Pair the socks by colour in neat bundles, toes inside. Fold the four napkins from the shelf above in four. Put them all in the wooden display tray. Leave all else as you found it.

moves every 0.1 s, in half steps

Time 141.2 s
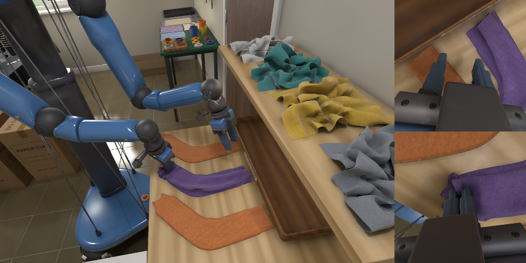C541 R456666390512598517579500439007e370600387 L520647397529594481447500415044e433613439

R489502519 L492500515500502500500 B513495505
R489502521500502500500 L492500515 B514495506
R489502521500504500500 L490500513500502500500 B514495506
R489502521 L490500513500504500500 B514495506
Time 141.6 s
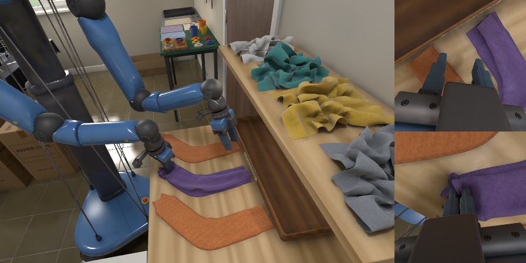C541 R457666390513598516579500438007e369602383 L520647397529594481447500415044e432614436

R489502519500502500500 L490500515 B513495506
R489502519500502500500 L492500515 B513495505
R491502517500502500500 L492500513500502500500 B512496504
R492502515500502500500 L493500509 B510497504
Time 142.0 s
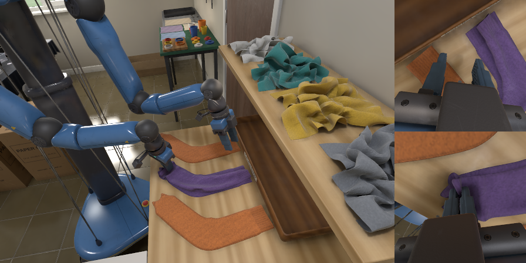C541 R457666389513598516579500438007e369604379 L520647397529594481447499415044e431615433

R492502511 L495500507 B508497504
R494502511 L497500508500502500500 B506497503
L497498506 B504498502
R497502504 L497498504
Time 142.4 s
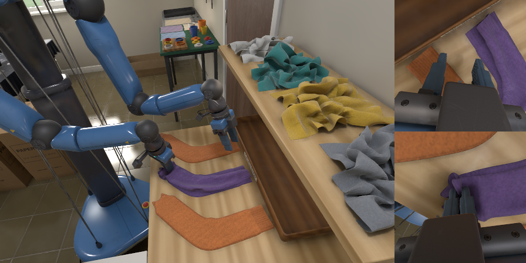C541 R457666389513598516579500439007e369604377 L520647396529594481447500415044e430615432

hold
hold
hold
hold
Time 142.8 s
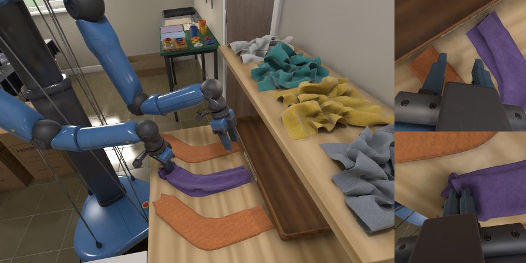C541 R457666390513598516579500439007e369604377 L520647397529594481447499415044e430615432

R502486498500500500500
R505472497
R511466494498500498500
R516466490
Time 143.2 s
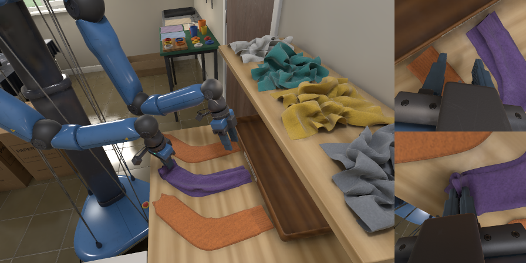C541 R458661388514598515579498439007e370604377 L520647397529594481447499415044e430615432

R518468484
R521472481498500498500
R525476479
R529480478
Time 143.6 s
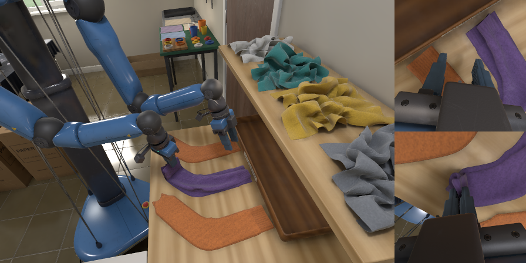C541 R464655384515598515579497439007e374601376 L520647397529594481447500415044e430615432

R532484476498500498500
R532488476
R532492474
R532496474
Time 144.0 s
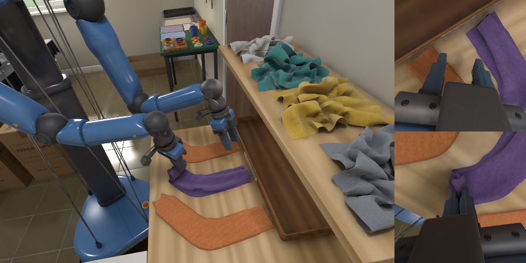C541 R471653378516598514579496439007e381596374 L520647397529594481447500415044e430615432

R532502476498500498500
R529508478
R525512479498500498500
R523516481498500498500
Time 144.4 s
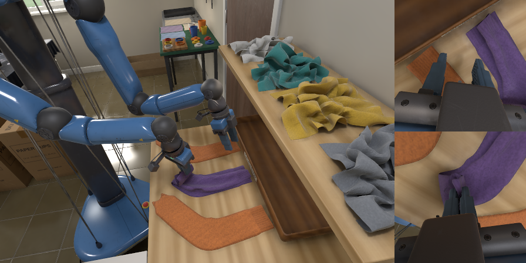C541 R477655374517598513579495439007e387590371 L520647397529594481447500415044e430615432

R518522484498500498500
R516524488
R511526492498500498500
R507526495
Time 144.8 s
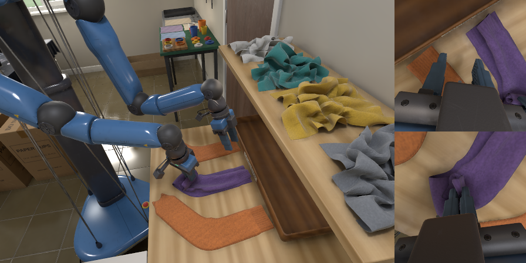C541 R480661371518598512579493439007e392584370 L520647397529594481447500415044e430615432

R502516498
R500504500
hold
hold
hold
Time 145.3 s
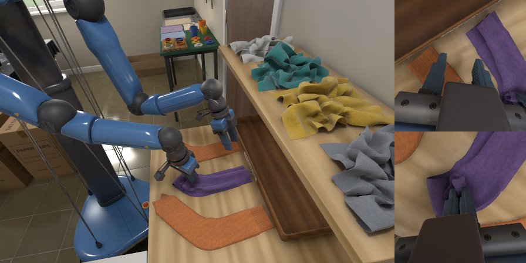C541 R480662371518598512579493439007e393583370 L520647397529594481447499415044e430615432

hold
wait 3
R500500498500500500517
R505502497
R507504495500500500525
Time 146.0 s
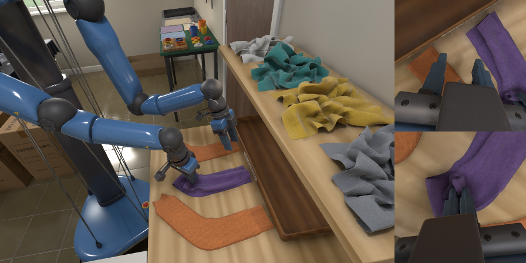C541 R481662371518598512579493439007e394582370 L520647397529594481447500415044e430615432

R505504495
R505500497500500498533
R505500497
R503496496500500500507
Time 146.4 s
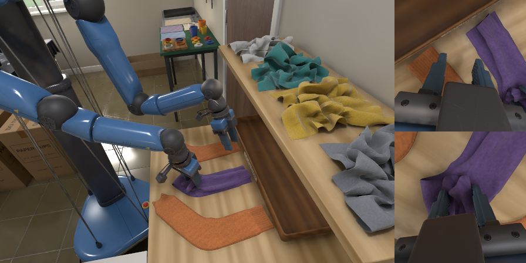C541 R482663370519597512579493439042e396579369 L520647397529594481447500415044e430615432

R500476500
R500454502
R495446503
R492450499
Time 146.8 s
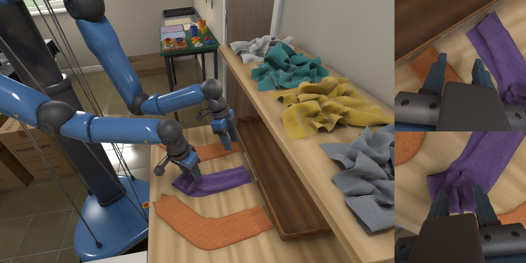C541 R482653370519597512579492439042e392584370 L520647397529594481447499415044e430615432

R477468476500500502500
R460486454501500504503
R451494444
R451494444504500503500
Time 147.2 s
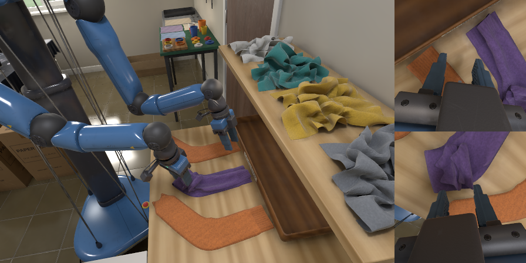C541 R474650362517598513579494439042e385591366 L520647397529594481447499415044e430615432

R451494446504500503500
R451494446503500505503
R451494444
R453494445501500504500
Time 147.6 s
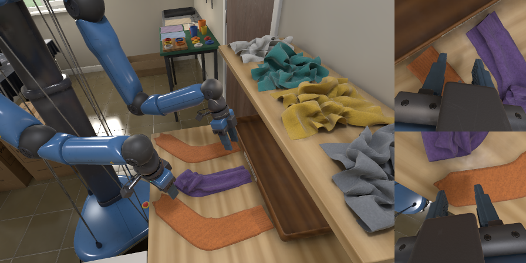C541 R463648349515598515579497439045e377597361 L520647397529594481447499415044e430615432

R453496447
R455494449502500502500
R472496468502500502500
R491498491
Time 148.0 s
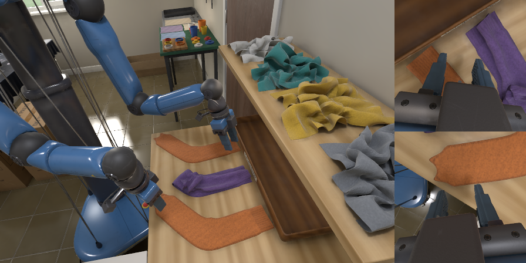C541 R455647339513598516579500439045e372600357 L520647397529594481447500415044e430615432

hold
hold
hold
hold
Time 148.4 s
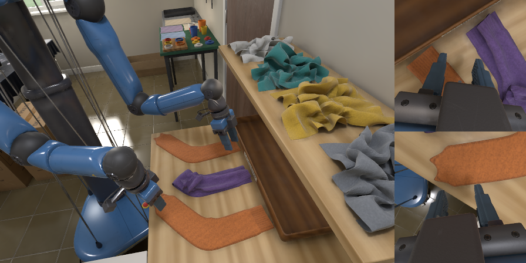C541 R455647339513598516579500439045e372600357 L520647397529594481447499415044e430615432

L483500493504514499500
L469500487508528497500
L464500487508534497500
L464500487508534499500
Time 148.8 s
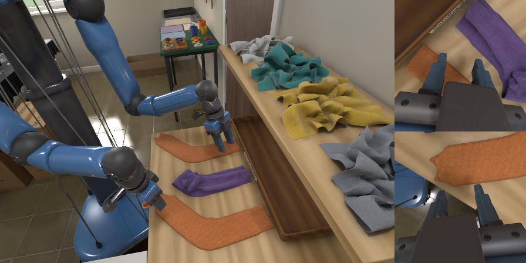C541 R455647339513598516579500439045e372600357 L515647395527594481433504426044e427616432

L464498487508534499500
L464498487508534497500
L464502485508534497500
L466500485508534497500
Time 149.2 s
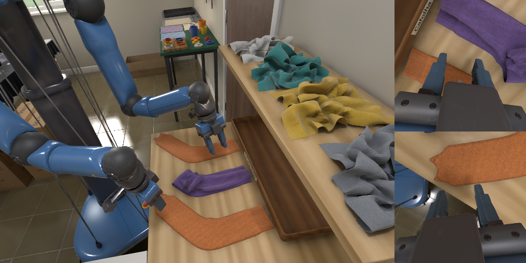C541 R455647339513598516579500439045e372600357 L506647391524595480414511449044e423617433

L466500487508532497500
L465500489508532497500
L466500487508534499500
L464500487508534499500
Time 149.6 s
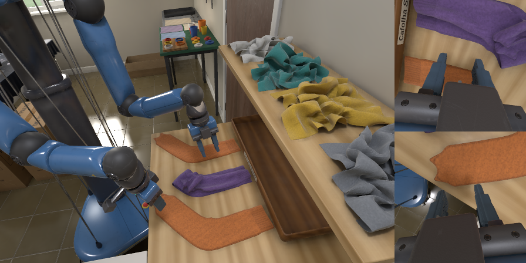C541 R455647339513598516579500439045e372600357 L498647388520596481405515474044e419617433

L464500487508534497500
L466498487508534497500
L466498485508532497500
L464500487508532497500
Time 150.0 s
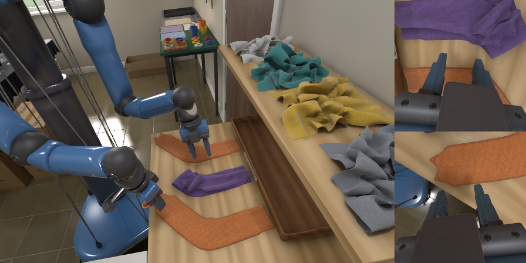C541 R455647339513598516579500439045e372600357 L490647385518597483402518500044e416617434

L466500487508534499500
L466500487510534499500
L466500487510532497500
L466500487508532497500
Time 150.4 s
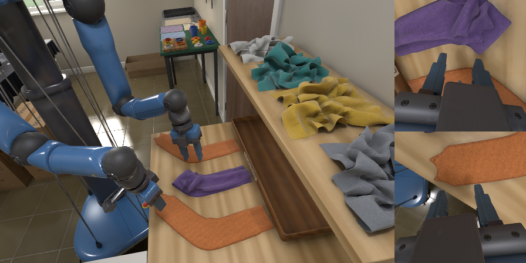C541 R455647339513598516579500439045e372600357 L482647382516598486406519527044e414618435

L466500487508534497500
L466502487508534499500
L472516486506528499500
L480532483503524496500
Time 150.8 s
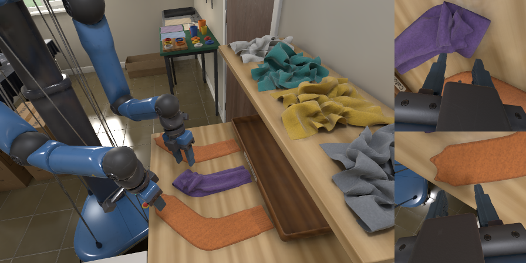C541 R455647339513598516579500439045e372600357 L475650379514598488415519549044e411618436

L484540484503522496500
L484538484502522498500
L484538482502522498500
L484536484503520496500
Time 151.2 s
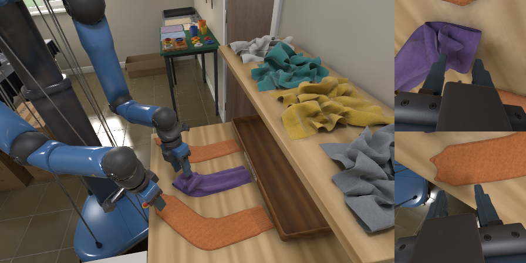C541 R455647339513598516579500439045e372600357 L472658375514598487425519563044e409618438

L489522490502512498500
hold
hold
hold
L500506500
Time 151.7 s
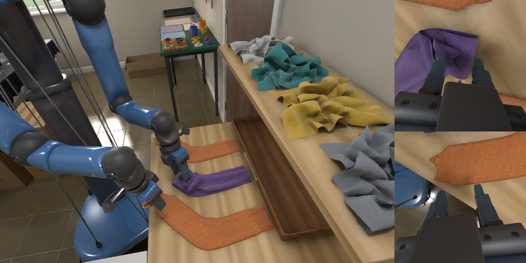C541 R455647339513598516579500439045e372600357 L471660374514598488427519566044e409618438

L500516500
L500518500
L500516500
L500518500
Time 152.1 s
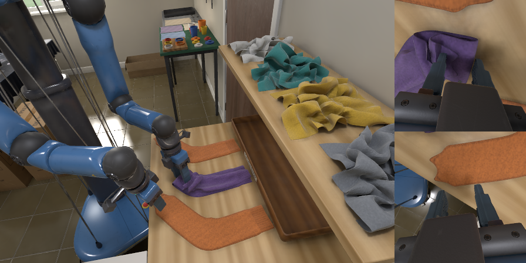C541 R455647339513598516579500439045e372600357 L471665374514598488427519566044e409618439

L500518500500500500492
L502510498
L502502498500500500490
L503500496
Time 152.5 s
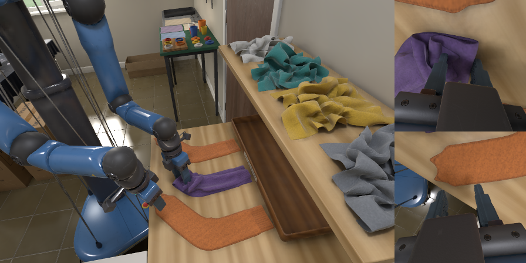C541 R455647339513598516579500439045e372600357 L472666374514598487427519566034e409618439

L505502497500500500490
L504502499500500500490
L502502498500500500490
L502504498500500500490
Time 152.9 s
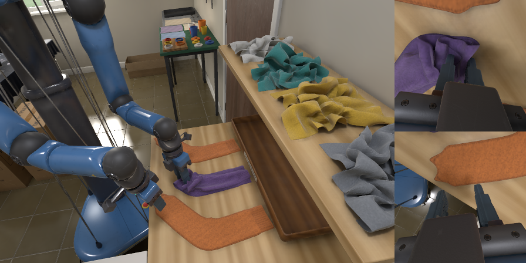C541 R455647339513598516579500439045e372600357 L472666373515598487427519566021e409618438

L502504498
hold
L500504500502500502492
L500504498502500502492
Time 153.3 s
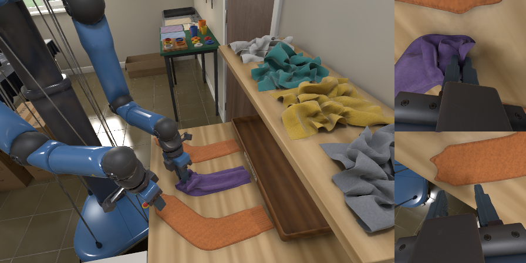C541 R454647339513598516579500439045e372600357 L473666373514598487427519566009e410618438

L500506498500500500500
hold
hold
hold
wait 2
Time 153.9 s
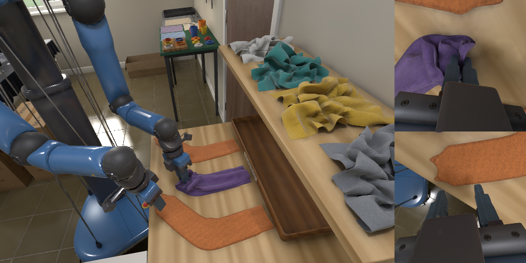C541 R454647339513598516579500439045e372600357 L473666373515598487427520566009e410618438

hold
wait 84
L500496500501492508500
L502488500502484516500
L506482499501480518500
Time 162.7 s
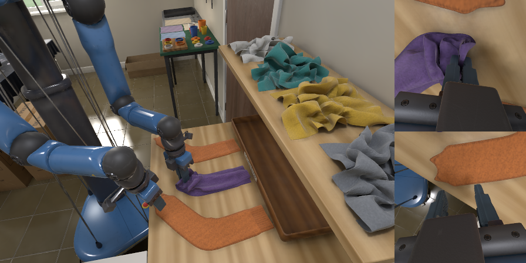C541 R455647339513598516579500439045e372600357 L473664373508599489421514560008e412618436

L508480497499480518500
L510480497499480518500
L514478500501480518500
R500500500 L516478498501480518500
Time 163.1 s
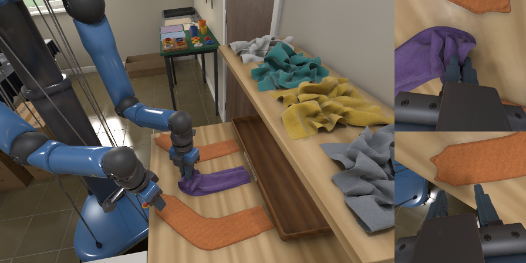C541 R455647339513598516579500439045e372600357 L476660372496599489412502547008e418617430

L519482497500480516500
L521482495500482516500
L521484495501482518500
L523486495501480518500
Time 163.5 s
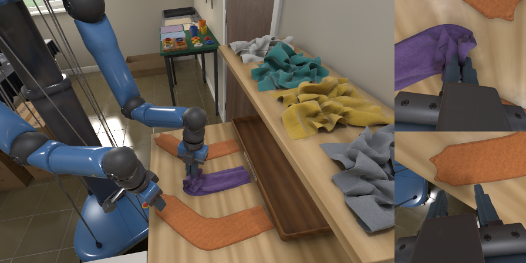C541 R455648339513598516579500439045e372600357 L480656371486598488407491535008e426615425

L525488498502480516500
L525488498500480516500
L525490496500480516500
L525494496500482516500
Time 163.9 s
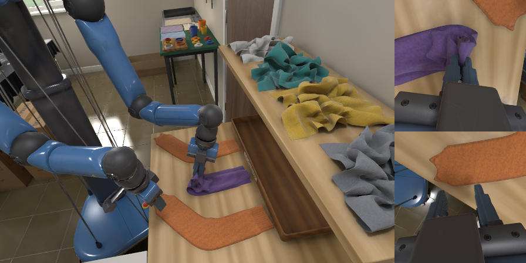C541 R455648339513598516579500439045e372600357 L486654370474595485405477519008e435612422

L523496495499482518500
L523500495501480518500
L523502495502480516500
L521504497500480516500
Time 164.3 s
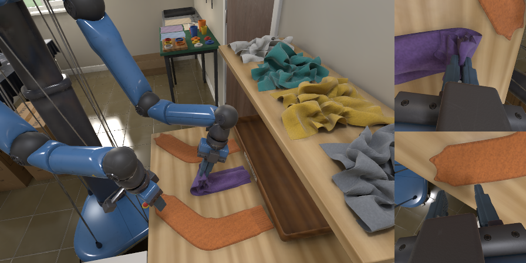C541 R455648339513598516579500439045e372600357 L492654369464591481407464505008e443609419

L519506497500480516500
L516508498502480516500
L514510498500482516500
L512512498500482516500
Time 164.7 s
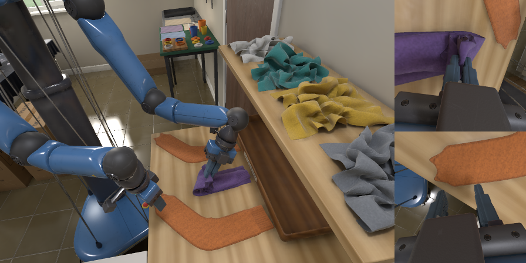C541 R455648339513598516579500439045e372600357 L495656369455586475413452491008e449606418

L508514497501480518500
L506516499499480518500
L504516501500482514500
L502508500501490508500
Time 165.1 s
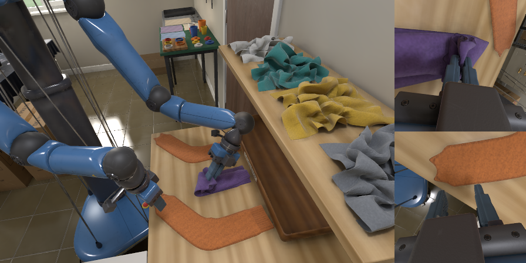C541 R455648339513598516579500439045e372600357 L496660368449580469421442480008e454603419

hold
L500500500500498500500
hold
hold
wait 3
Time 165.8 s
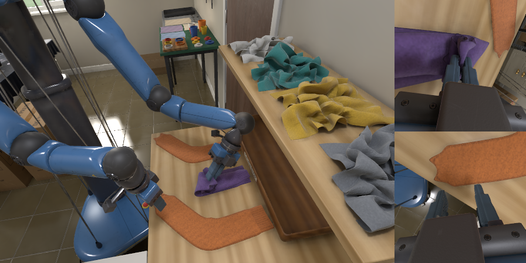C541 R455648339513598516579500439045e372600357 L497660368449580468422441479008e454603419

L500500502500500500514
L504502503
L508504503500500500520
L508502501
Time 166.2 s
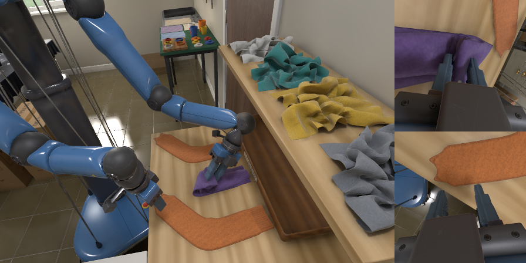C541 R455648339513598516579500439045e372600357 L498660369449580468422441479028e455603419

L506500501500500500507
L504498501
L504496503
L509486505
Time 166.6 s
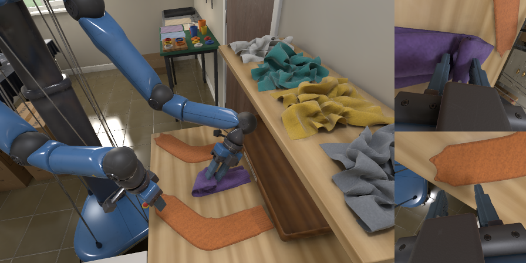C541 R455648339513598516579500439045e372600357 L499660369449580468422441479034e456602419

L517474511
L519468511
L519472511
L529484510505500491500
